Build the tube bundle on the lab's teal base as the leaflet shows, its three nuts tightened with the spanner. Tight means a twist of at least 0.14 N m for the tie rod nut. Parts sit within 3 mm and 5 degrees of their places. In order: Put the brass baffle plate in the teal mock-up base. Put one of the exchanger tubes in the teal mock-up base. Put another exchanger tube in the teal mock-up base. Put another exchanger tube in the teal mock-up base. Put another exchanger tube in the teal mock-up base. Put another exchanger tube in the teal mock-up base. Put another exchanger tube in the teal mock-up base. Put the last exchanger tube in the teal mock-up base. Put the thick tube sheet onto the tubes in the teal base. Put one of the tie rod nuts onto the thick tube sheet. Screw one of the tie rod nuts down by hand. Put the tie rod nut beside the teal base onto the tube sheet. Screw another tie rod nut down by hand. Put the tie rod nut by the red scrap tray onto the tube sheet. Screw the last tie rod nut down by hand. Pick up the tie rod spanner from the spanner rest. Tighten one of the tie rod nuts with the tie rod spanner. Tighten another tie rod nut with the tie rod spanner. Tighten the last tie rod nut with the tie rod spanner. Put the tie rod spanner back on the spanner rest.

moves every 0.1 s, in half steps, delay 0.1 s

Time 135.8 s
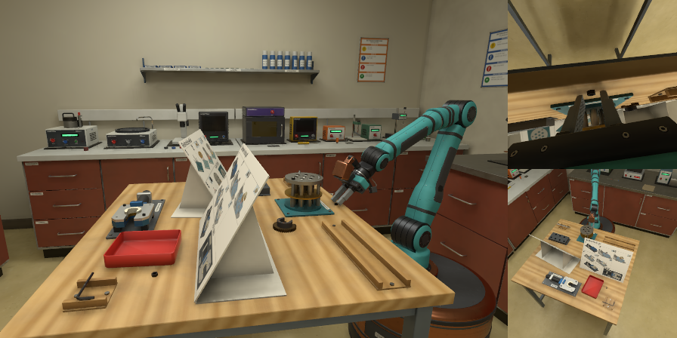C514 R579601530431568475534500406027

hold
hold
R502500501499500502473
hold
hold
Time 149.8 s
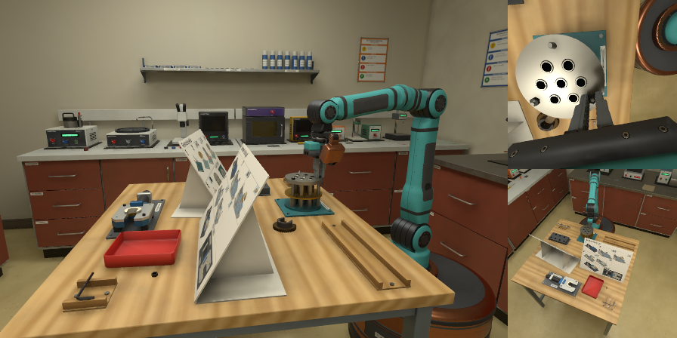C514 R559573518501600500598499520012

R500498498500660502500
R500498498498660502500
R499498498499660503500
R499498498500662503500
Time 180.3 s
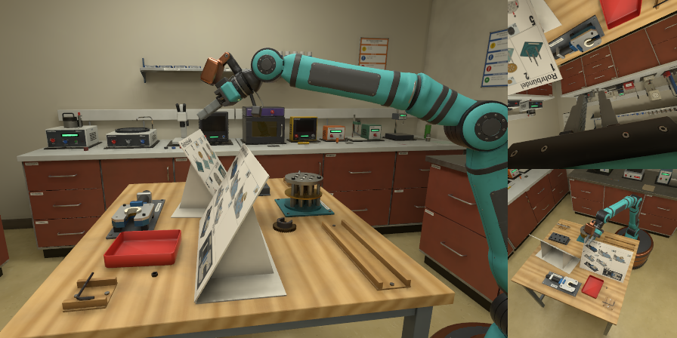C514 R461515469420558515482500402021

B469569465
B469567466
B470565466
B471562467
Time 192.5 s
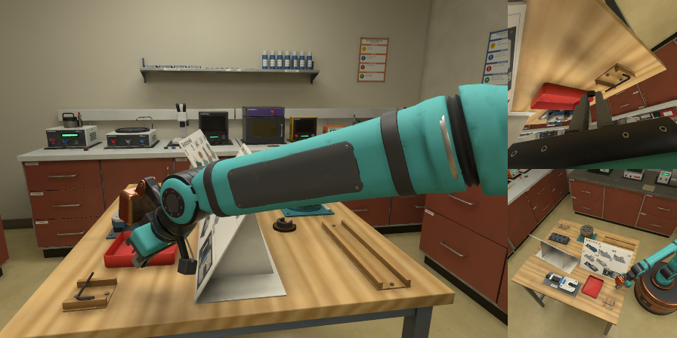C514 R442583389443573537446500416012

B499427568
B499425570
B499424572
B499423573
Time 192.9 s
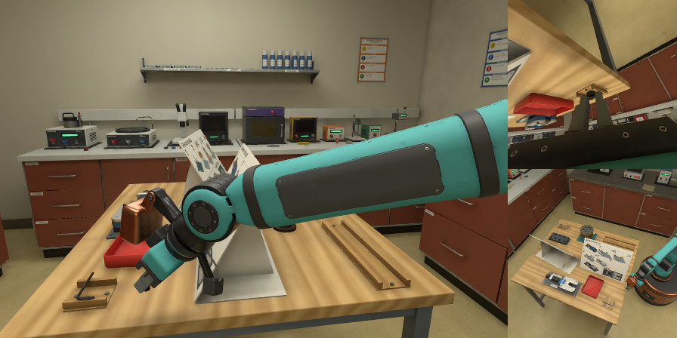C514 R450583369437573525463500407012

B499423574
B499423573
B499424571
B499426569
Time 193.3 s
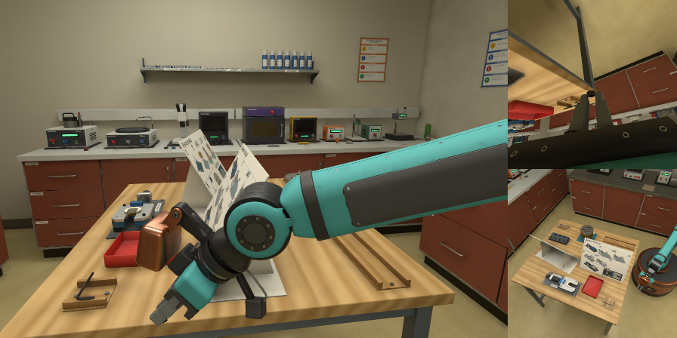C514 R466583347433573510486500401012

B499429567
B499432565
B499436561
B499440556
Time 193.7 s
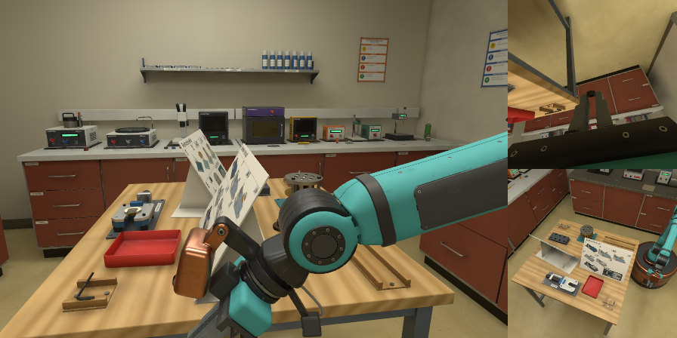C514 R479583334432573498503500400012

B498445551
B498451547
B498457542
B499463535
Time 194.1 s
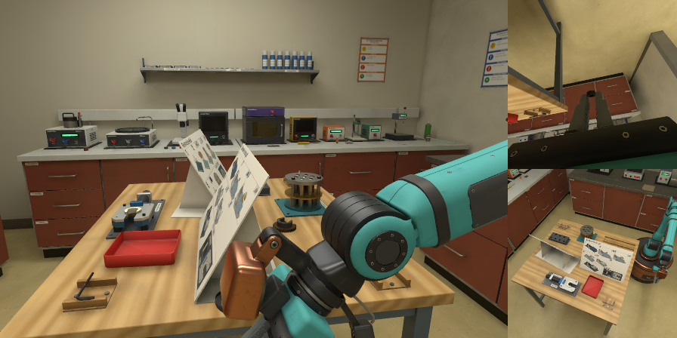C514 R494583325433573488518500402012

B499469529
B499476522
B499483516
B499491509
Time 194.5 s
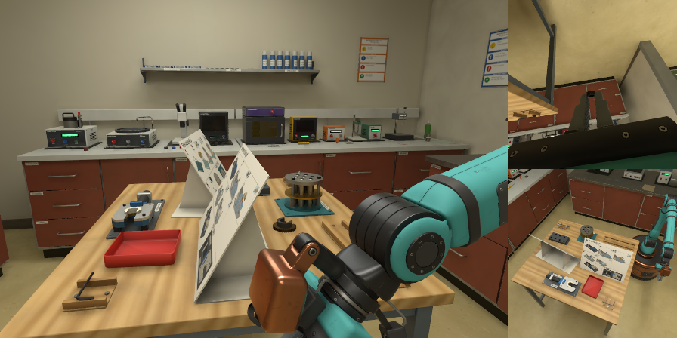C514 R502583321434573482526500404012

B500495506
B501490510
B502477522
B503464536
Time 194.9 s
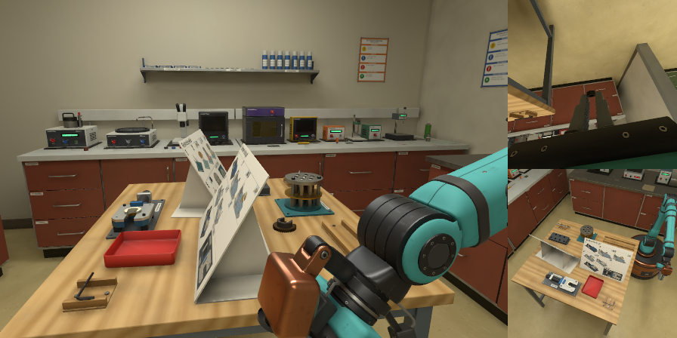C514 R505584318435574480530500404012

B505452548
B507444557
B508437563
B509434567
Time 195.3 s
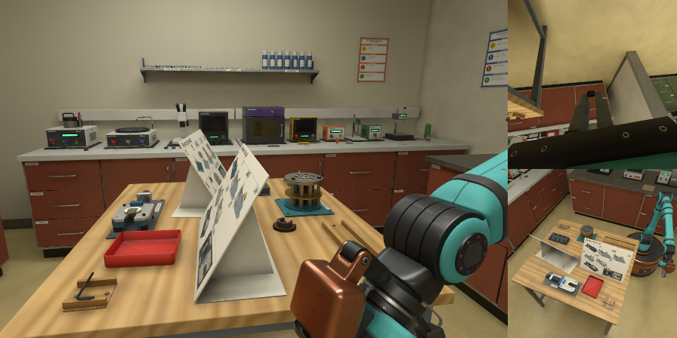C514 R517583313438573471543500410012

B509433568
B509435566
B508439561
B507447553
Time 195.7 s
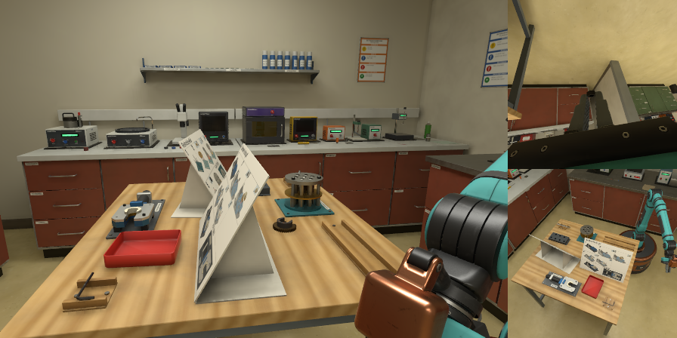C514 R532583309444573461557500418012

B505457543
B503469531
B501482518
hold
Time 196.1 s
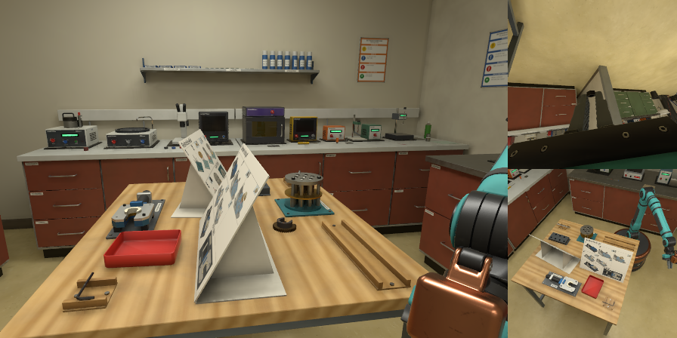C514 R544583308450573454568500426012

hold
hold
hold
hold
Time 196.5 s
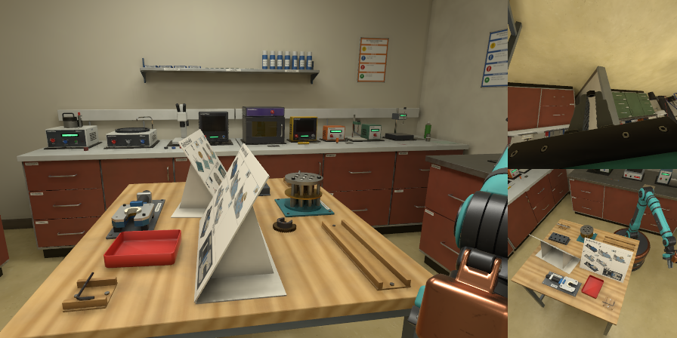C514 R544583307450573454568500427012

R500492541500504500500
R500486582500508500500
R499482625500514500500
R501480647500516500500
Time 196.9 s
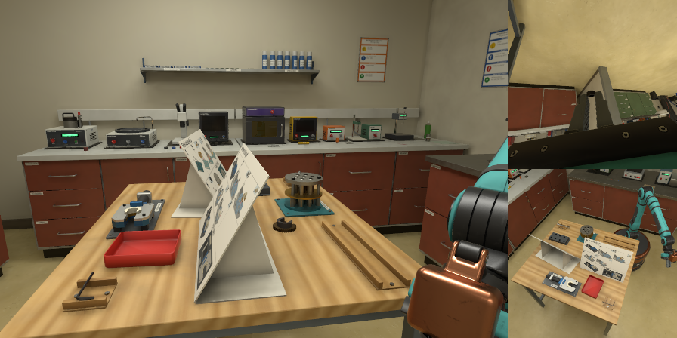C514 R544582316449573455566500425012

R499482656500520500500
R498484661502520501500
R498484662500522503500
R498484664500524503500
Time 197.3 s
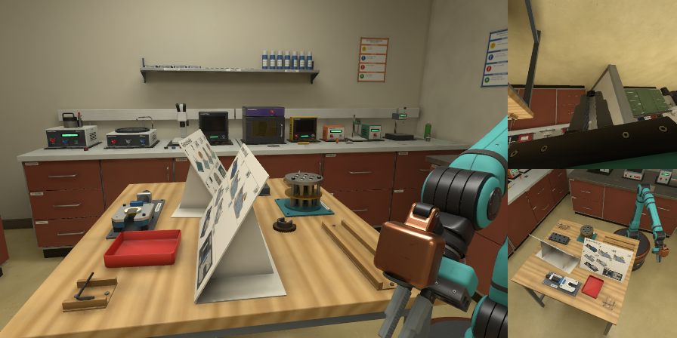C514 R544580337445573459559500420012

R498486664500524503500
R498484663501526503500
R499484663502526501500
R498484664501528503500
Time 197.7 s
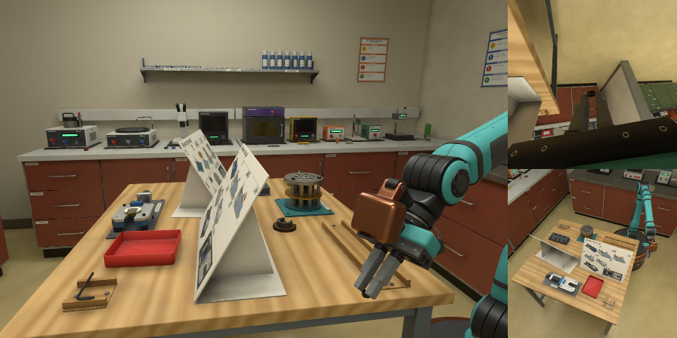C514 R543578361440572466549500413012

R498484666501530503500
R500484665501530503500
R499484667501530503500
R499486666502532501500
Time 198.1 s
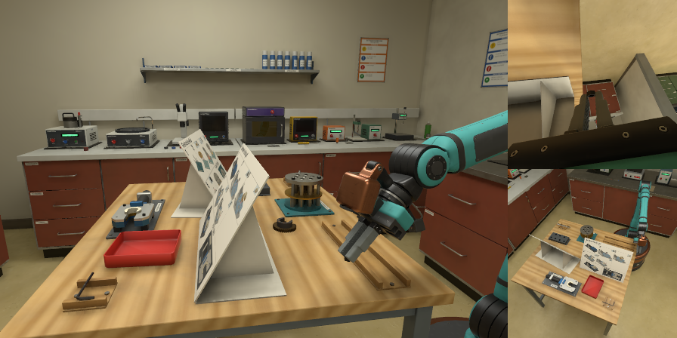C514 R543576385435571475536500407012

R498484666502532501500
R499484666502534501500
R499484666502534501500
R499484666501534502500
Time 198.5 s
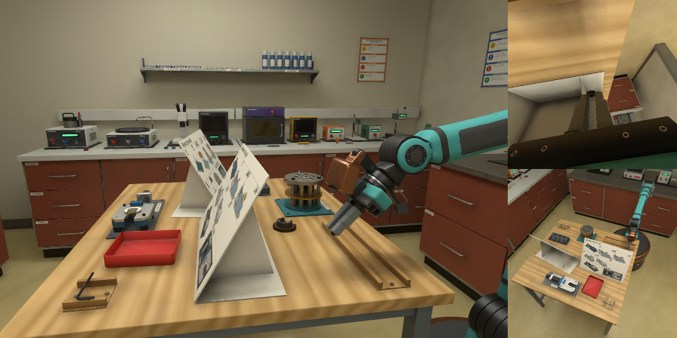C514 R542574410431571485521500402012

R500484667502534500500
R501484668502534500500
R500484667502534500500
R501484666502534500500
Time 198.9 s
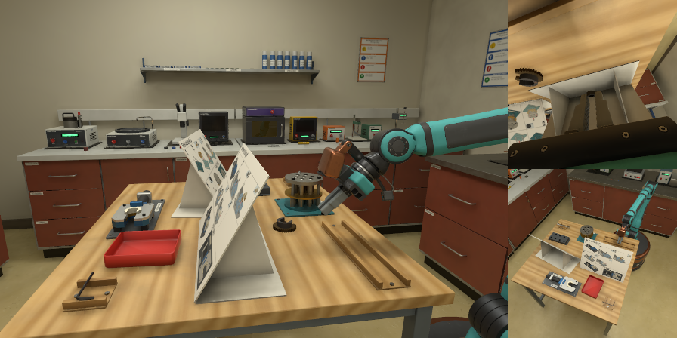C514 R542572438430571499502500400012

R502484666502534500500
R501484668502532498500
R502484666502532498500
R501484667502530498500
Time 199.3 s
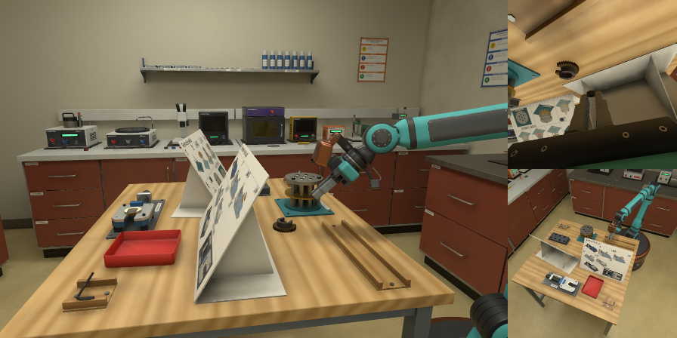C514 R542570463431571510486500401012

R503484665500530498500
R504484666500528498500
R504484667500528498500
R502486667501526498500
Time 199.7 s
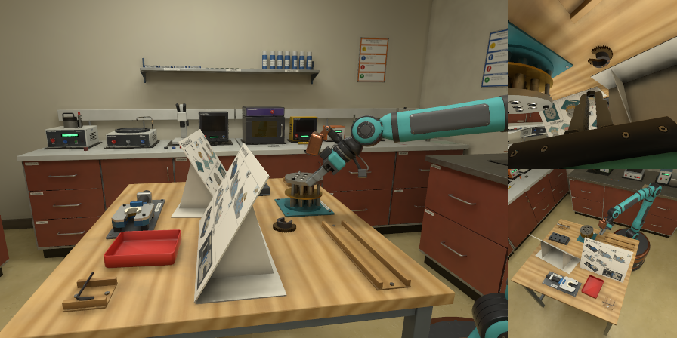C514 R542567487434572519472499404012

R503484666501526498500
R501484664501524497500
R502486663499522498500
R503484663500522500500
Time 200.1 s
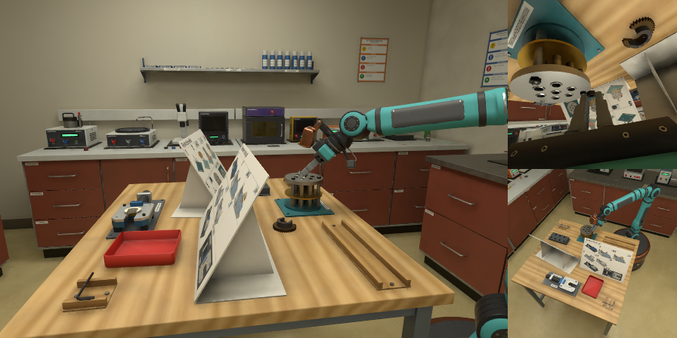C514 R542566509437573526461500408012

R502486656500520500500
R503492644502518499500
R502508608
R501522572503508501500
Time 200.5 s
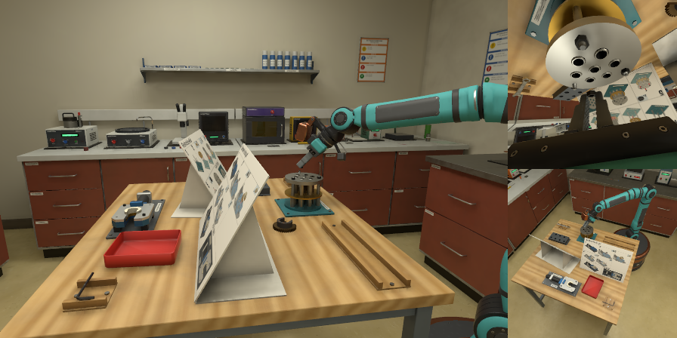C514 R543565534440573532452500412012

R502524538
hold
hold
hold
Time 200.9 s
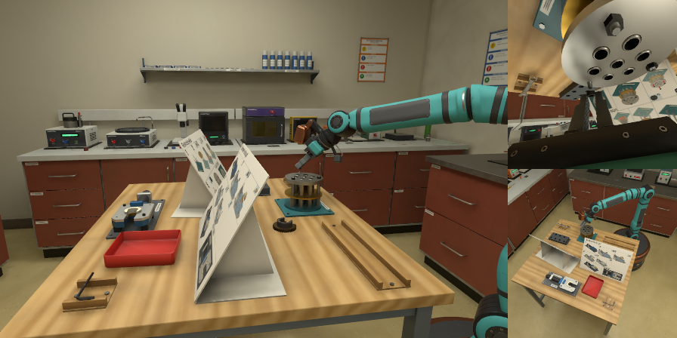C514 R543568538441573534450500413012

hold
R502498499
hold
hold
R502498496
R501498495
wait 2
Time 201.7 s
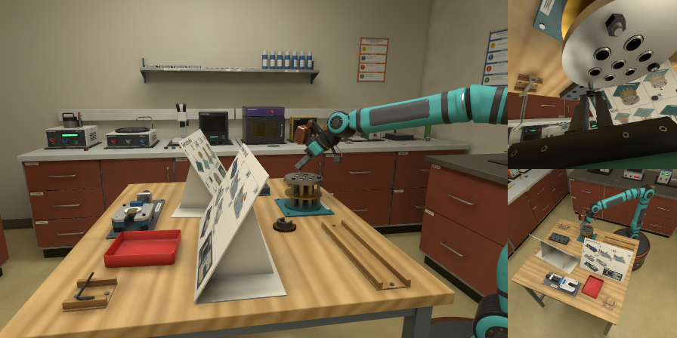C514 R542568538441573534450500413012

hold
hold
R503502498
R505508497
R505512497
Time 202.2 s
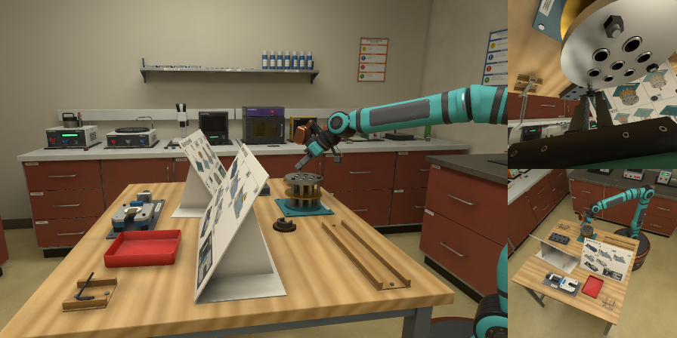C514 R542568538441573534450500413012

R503514498
hold
hold
hold
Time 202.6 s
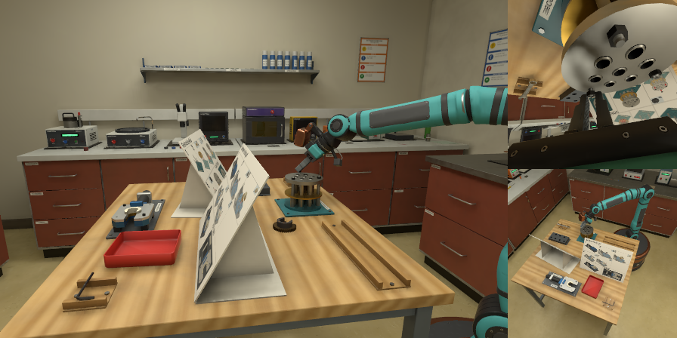C514 R543570538441573534450500413012

R503500498500500500510
hold
hold
hold
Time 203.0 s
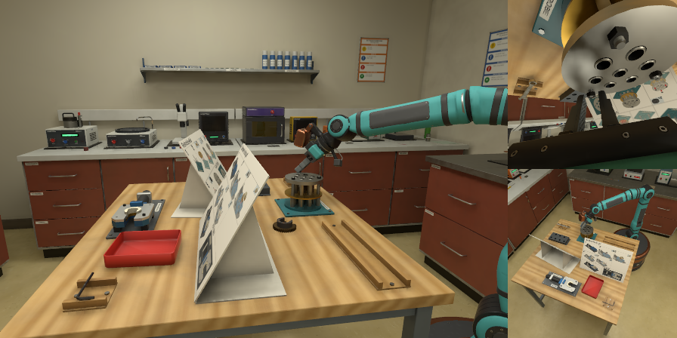C514 R543571538441573534450500413022

R501496497501496495500
R500498496512470472500
R501500493525440447500
R501500493533412430500
R505500491533396423500
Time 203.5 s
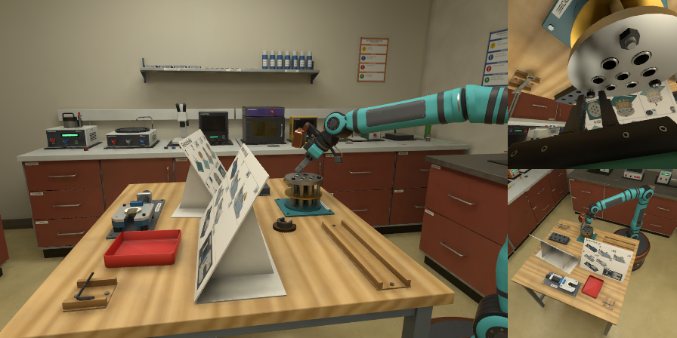C514 R543571537447579530467513407022

R506500492526386422500
R507500495521380423500
R508502496512376429500
R508502500504372433500
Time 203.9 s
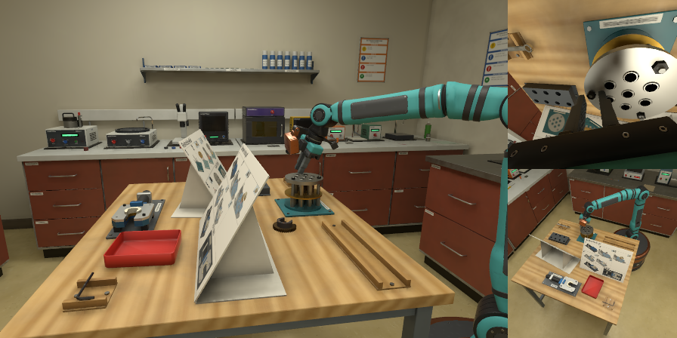C514 R543572537471594516540527413022

R508500502496370438500
R508500503489368443500
R507500502492368457500
R504498499495374474500
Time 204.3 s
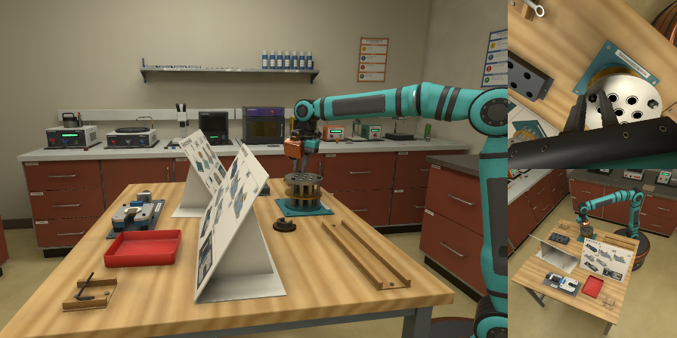C514 R544572537495600503591505460022

R504496498497406488500
hold
R502498498498476498500
hold
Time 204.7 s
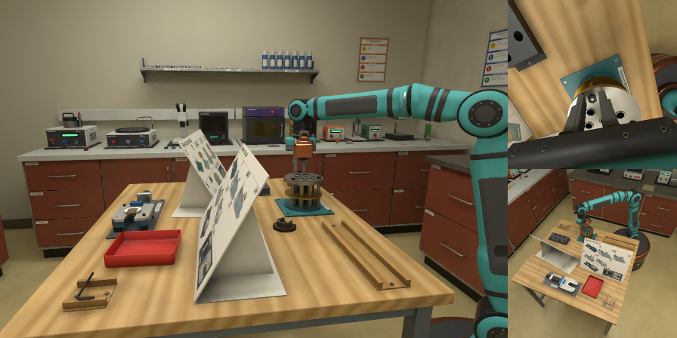C514 R544572537500600500600500499022

hold
hold
R502496498500500500478
hold
